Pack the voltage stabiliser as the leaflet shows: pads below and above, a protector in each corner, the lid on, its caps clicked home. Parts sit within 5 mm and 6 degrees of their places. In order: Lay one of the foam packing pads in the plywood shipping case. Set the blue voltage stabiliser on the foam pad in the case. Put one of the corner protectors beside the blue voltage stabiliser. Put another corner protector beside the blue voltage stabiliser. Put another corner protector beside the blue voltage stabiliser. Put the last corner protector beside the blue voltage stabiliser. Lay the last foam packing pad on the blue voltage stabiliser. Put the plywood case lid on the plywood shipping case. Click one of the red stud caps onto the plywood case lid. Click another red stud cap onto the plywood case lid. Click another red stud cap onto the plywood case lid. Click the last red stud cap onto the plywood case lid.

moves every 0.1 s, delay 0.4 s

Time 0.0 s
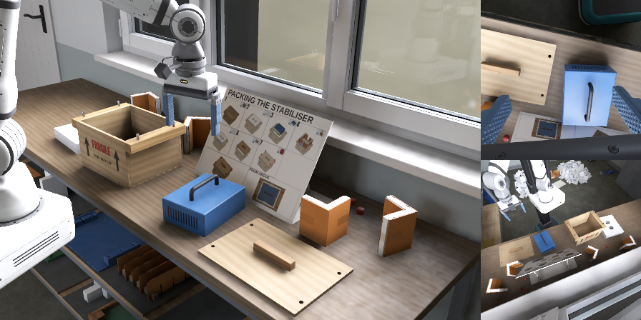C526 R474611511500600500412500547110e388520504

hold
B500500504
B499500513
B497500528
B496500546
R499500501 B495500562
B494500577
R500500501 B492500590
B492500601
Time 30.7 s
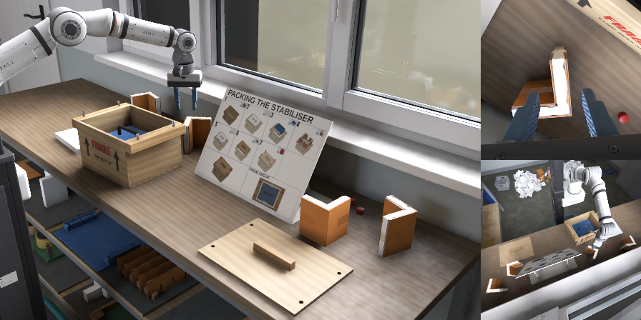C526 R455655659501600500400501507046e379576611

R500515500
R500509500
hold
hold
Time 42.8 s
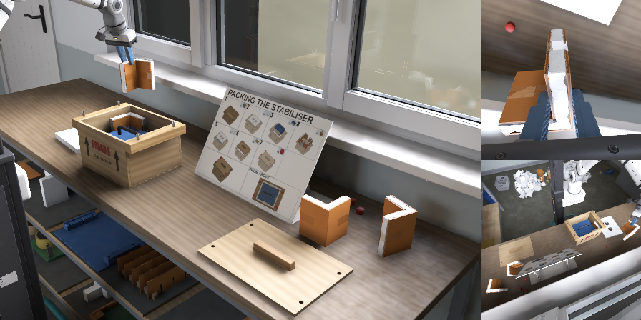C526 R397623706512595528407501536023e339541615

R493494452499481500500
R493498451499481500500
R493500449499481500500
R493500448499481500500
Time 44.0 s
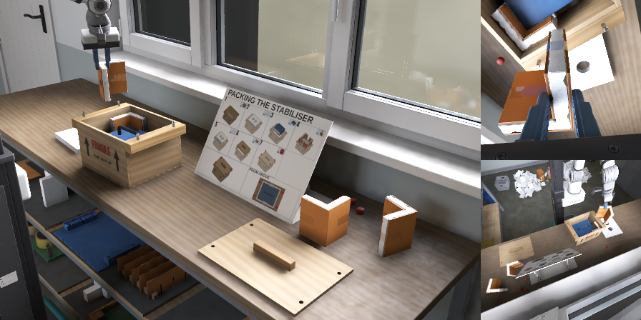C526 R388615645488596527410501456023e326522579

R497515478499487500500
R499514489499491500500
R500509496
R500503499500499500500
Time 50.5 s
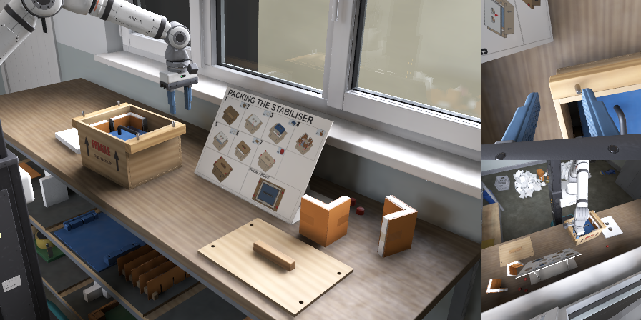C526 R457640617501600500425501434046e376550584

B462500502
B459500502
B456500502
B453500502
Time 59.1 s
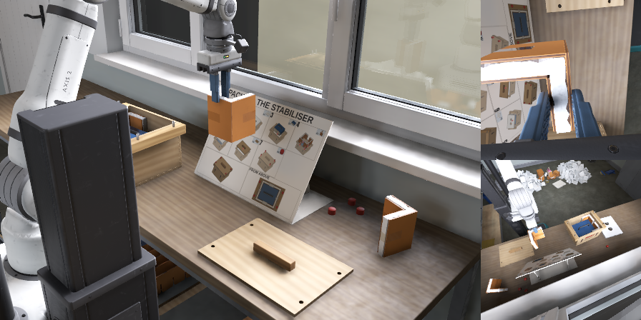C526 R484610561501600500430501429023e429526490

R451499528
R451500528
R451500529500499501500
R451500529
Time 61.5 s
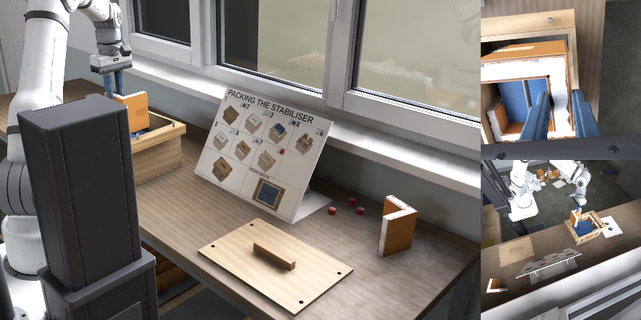C526 R409626602500600500434501425023e406536515

R500515496499500500500
R500514498
R500513499499500500500
R500513499
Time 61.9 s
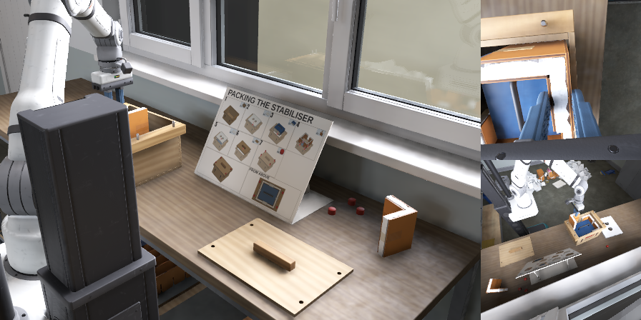C526 R409637601501600498434499425023e406539518

R500515499500500500500
R500518499501500500500
R500518499501500500500
R500516499501500500500
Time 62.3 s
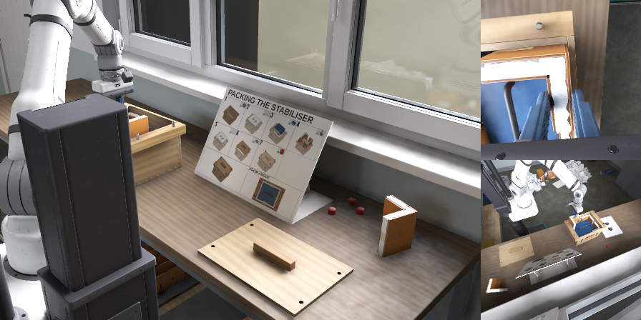C526 R409643600501600498434499425023e406540520

R500509500
hold
hold
hold
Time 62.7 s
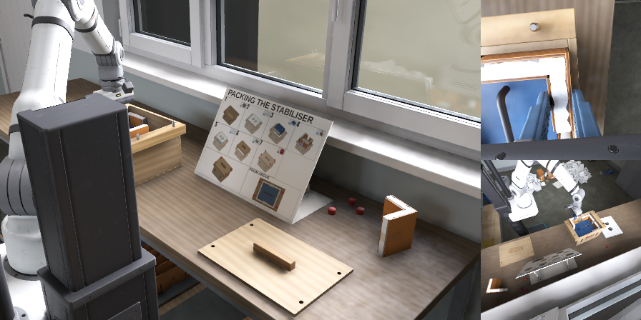C526 R409651600501600499434500425023e406542523

R500500500501500500510
hold
hold
hold
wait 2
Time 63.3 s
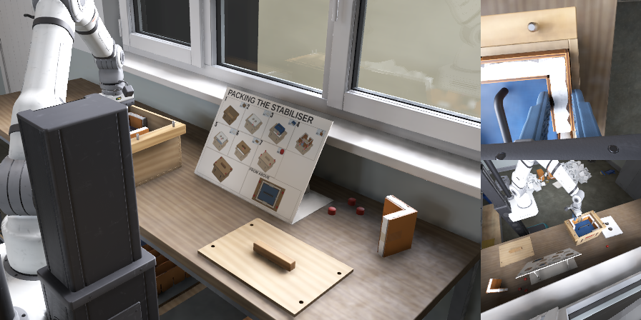C526 R409652600501600500434501425025e406542523

R501488499
R504478497500501500513
R519479490501505501500
R535487481501511501500
R545493476501514502500
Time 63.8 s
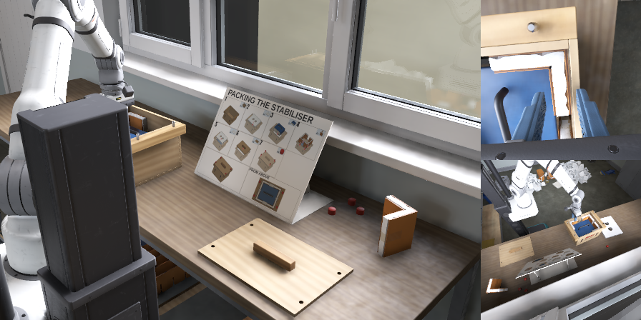C526 R409651600501600500434500425033e406541522

R547496474501515502500
R548498474502515501500
R549498474502515501500
R549497473502515501500
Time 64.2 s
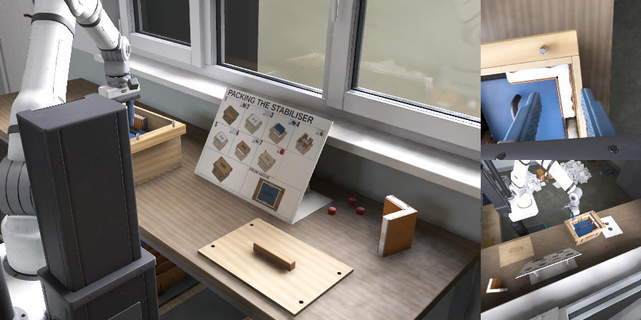C526 R419644595500600501426501433046e412536514

R549497474502515500500
R548498474502515500500
R548498474502515500500
R549498474502516501500
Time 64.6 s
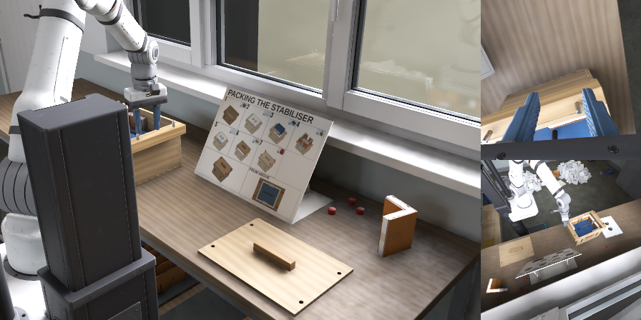C526 R440643584497600505413500451046e421532507

R549498474502516500500
R549498474502515500500
R549498474502515500500
R550498474502515500500
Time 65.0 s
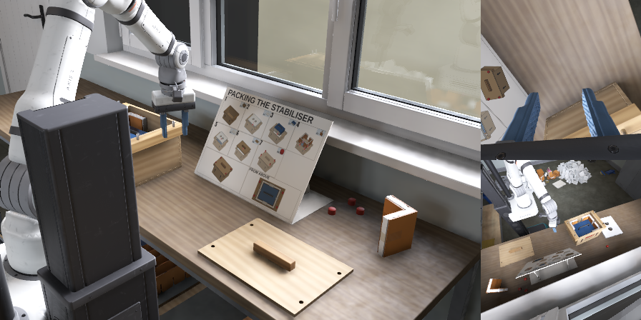C526 R461642573498600509404500471046e428530500

R549499474502515499500
R548500474502515499500
R549501474502515499500
R550502474502515499500
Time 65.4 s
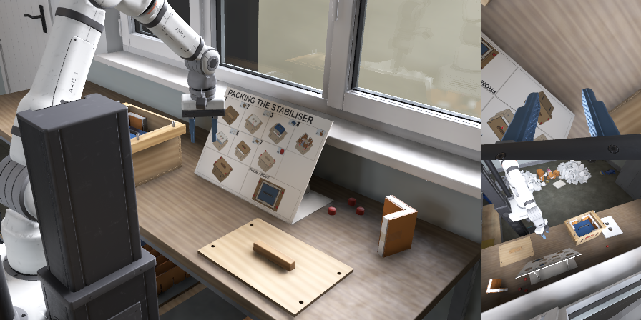C526 R482641562499599512400500494046e436531495

R550503474502515499500
R549503474502515499500
R549504474502516499500
R549505474502516499500
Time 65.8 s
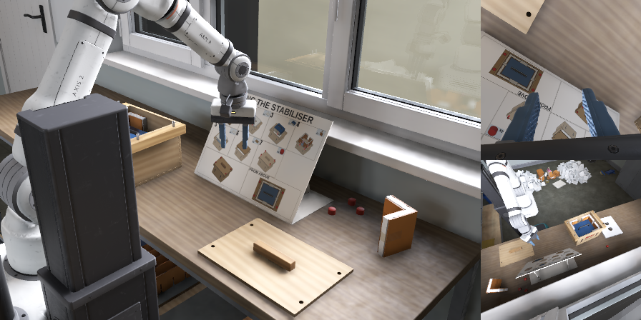C526 R503641551503599516401500516046e445533491

R550505474502515498500
R550505474501515498500
R549505473501515498500
R549505473502515498500
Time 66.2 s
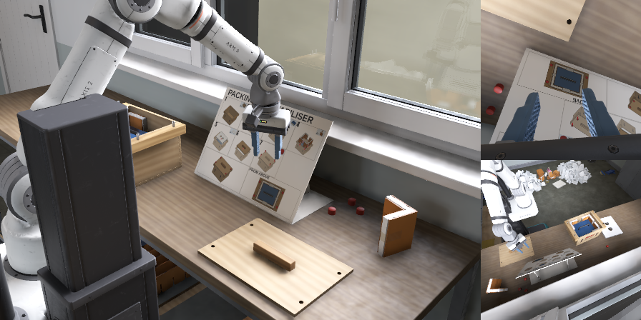C526 R525643540507598518408500538046e455537488

R549505473502515498500
R549505473502516498500
R550505474501516498500
R550504474501515498500
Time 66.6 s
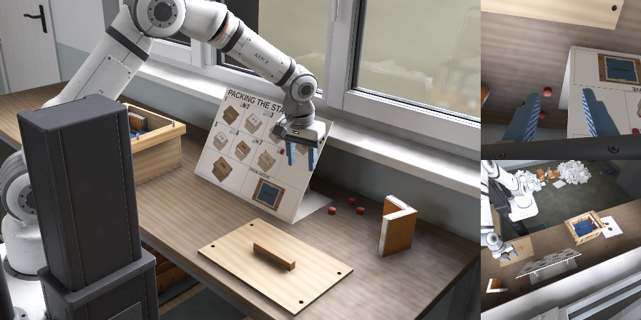C526 R546645529513598518418500558046e466544485

R549505473501515497500
R547505474501515497500
R544504476501514498500
R534503481501510498500
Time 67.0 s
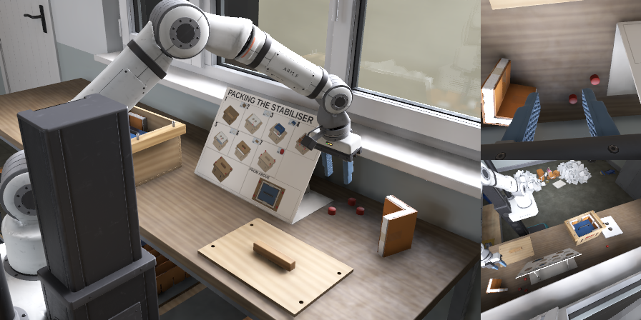C526 R568647518519597517434500575046e478554481

R523502487501507498500
R512500494
hold
hold
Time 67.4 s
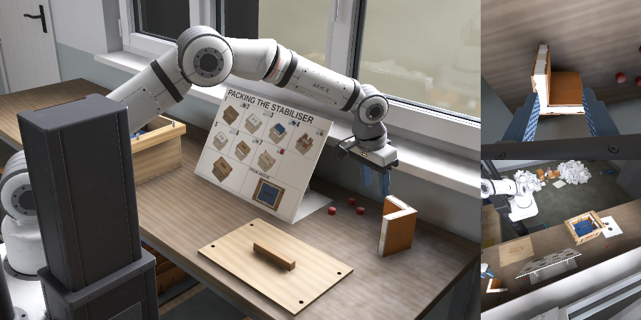C526 R587649508524596514451500587046e488566478

hold
hold
hold
R505507503
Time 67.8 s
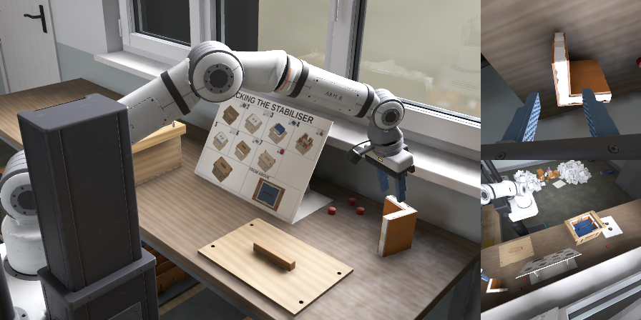C526 R592649505526596513454500589046e489568477

R510514506
R514522508
R515524508
R511524505
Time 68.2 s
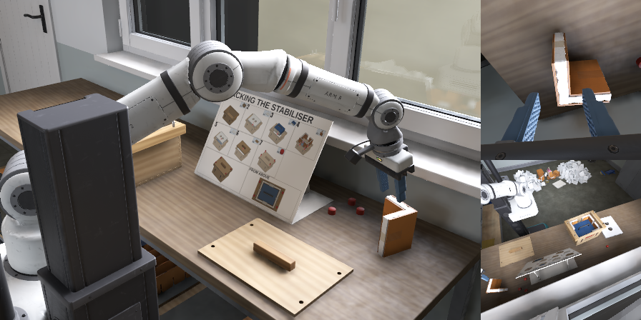C526 R592650506527595513454500589046e490569478

R506523503
R502519501
R500516500
R500509500
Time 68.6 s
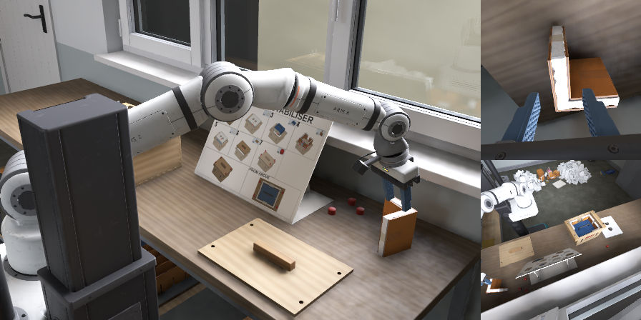C526 R598660509526596513454500589046e495581480

hold
hold
R499500500500500500460
R499500500500500500460
